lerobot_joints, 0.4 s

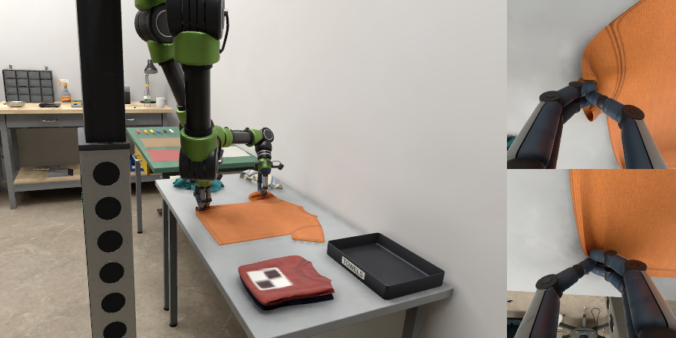R joints -67 7 79 26 -54 137, 239 240 824, 0 0 -100, 17 -99 0, 0, tips 0 -3 141, 12 7 144, -12 6 144. L joints 17 18 67 34 -105 61, 530 295 835, 1 0 -100, -26 -96 0, 0, tips 0 0 140, 12 -3 143, -12 -3 144. Torso joints 733. Base. Camera -172 -1111 1372, 41 87 -27, 91 -41 5
{"right_j1.pos": -66.6, "right_j2.pos": 7.4, "right_j3.pos": 78.8, "right_j4.pos": 25.8, "right_j5.pos": -53.9, "right_j6.pos": 137.4, "right_grip.pos": 0, "right_thumb_x.pos": 0.0, "right_thumb_y.pos": -3.2, "right_thumb_z.pos": 140.5, "right_index_x.pos": 11.5, "right_index_y.pos": 6.8, "right_index_z.pos": 144.3, "right_middle_x.pos": -11.5, "right_middle_y.pos": 6.3, "right_middle_z.pos": 144.0, "left_j1.pos": 16.9, "left_j2.pos": 17.6, "left_j3.pos": 67.2, "left_j4.pos": 34.4, "left_j5.pos": -105.2, "left_j6.pos": 60.9, "left_grip.pos": 0, "left_thumb_x.pos": 0.0, "left_thumb_y.pos": -0.1, "left_thumb_z.pos": 140.0, "left_index_x.pos": 11.5, "left_index_y.pos": -2.7, "left_index_z.pos": 143.4, "left_middle_x.pos": -11.5, "left_middle_y.pos": -3.4, "left_middle_z.pos": 143.8, "t1.pos": 733.1, "forward.pos": 0.0, "left.pos": 0.0, "turn_left.pos": 0.0}

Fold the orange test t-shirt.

{"right_j1.pos": -66.5, "right_j2.pos": 6.8, "right_j3.pos": 80.5, "right_j4.pos": 25.5, "right_j5.pos": -54.9, "right_j6.pos": 137.8, "right_grip.pos": 0, "right_thumb_x.pos": 0.0, "right_thumb_y.pos": 13.6, "right_thumb_z.pos": 130.6, "right_index_x.pos": 11.5, "right_index_y.pos": -9.1, "right_index_z.pos": 136.3, "right_middle_x.pos": -11.5, "right_middle_y.pos": -8.6, "right_middle_z.pos": 136.8, "left_j1.pos": 15.9, "left_j2.pos": 16.8, "left_j3.pos": 70.4, "left_j4.pos": 35.1, "left_j5.pos": -106.8, "left_j6.pos": 63.2, "left_grip.pos": 0, "left_thumb_x.pos": 0.0, "left_thumb_y.pos": -14.9, "left_thumb_z.pos": 131.0, "left_index_x.pos": 11.5, "left_index_y.pos": 11.3, "left_index_z.pos": 135.8, "left_middle_x.pos": -11.5, "left_middle_y.pos": 11.4, "left_middle_z.pos": 135.8, "t1.pos": 733.1, "forward.pos": -0.1, "left.pos": 0.1, "turn_left.pos": 0.0}
